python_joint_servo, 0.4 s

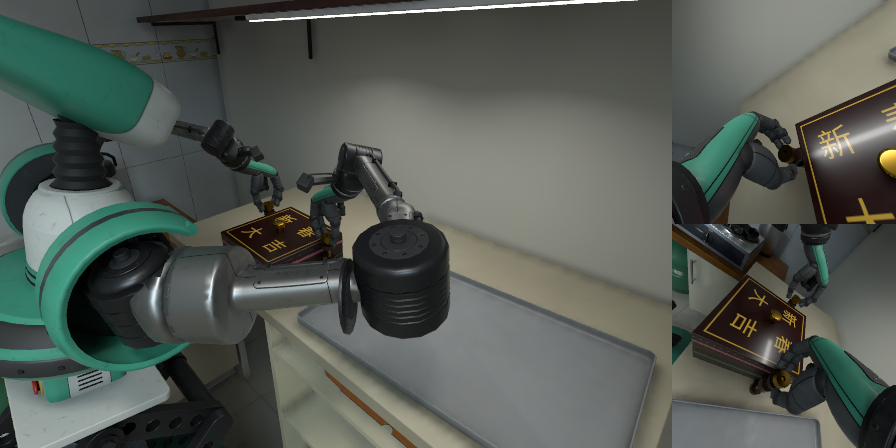R joints 113 55 -94 111 113 -59 -26, 465 -81 123, 0 0 -100, 20 98 0, 31, tips 15 23 124, 24 70 125, 6 70 125, -10 41 65, -22 40 59. L joints 134 58 -113 131 69 -77 86, 474 161 121, 0 -2 -100, -98 -18 0, 31, tips 15 -24 124, 24 -70 125, 6 -70 125, -10 -40 66, -21 -40 59. Torso joints 188. Base. Camera -15 -643 529, 60 66 -46, 73 -68 -3
right.servo_j([1.965, 0.956, -1.632, 1.943, 1.978, -1.033, -0.453])
right.gripper.move(0.031)
right.move_thumb(0.015, 0.023, 0.124)
right.move_index(0.024, 0.070, 0.125)
right.move_middle(0.006, 0.070, 0.125)
right.move_ring(-0.010, 0.041, 0.065)
right.move_little(-0.022, 0.040, 0.059)
left.servo_j([2.340, 1.011, -1.979, 2.283, 1.205, -1.338, 1.494])
left.gripper.move(0.031)
left.move_thumb(0.015, -0.024, 0.124)
left.move_index(0.024, -0.070, 0.125)
left.move_middle(0.006, -0.070, 0.125)
left.move_ring(-0.010, -0.040, 0.066)
left.move_little(-0.021, -0.040, 0.059)
torso.move(0.188)
base.move(0.000, 0.000, 0.000)

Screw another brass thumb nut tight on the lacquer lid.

right.servo_j([1.842, 0.723, -1.509, 1.591, 2.247, -1.484, -1.268])
right.gripper.move(0.023)
right.move_thumb(0.015, 0.027, 0.124)
right.move_index(0.024, 0.065, 0.125)
right.move_middle(0.006, 0.065, 0.125)
right.move_ring(-0.010, 0.040, 0.066)
right.move_little(-0.021, 0.040, 0.059)
left.servo_j([2.303, 0.692, -1.954, 2.085, 1.410, -1.759, 2.234])
left.gripper.move(0.022)
left.move_thumb(0.015, -0.029, 0.124)
left.move_index(0.024, -0.066, 0.125)
left.move_middle(0.006, -0.065, 0.125)
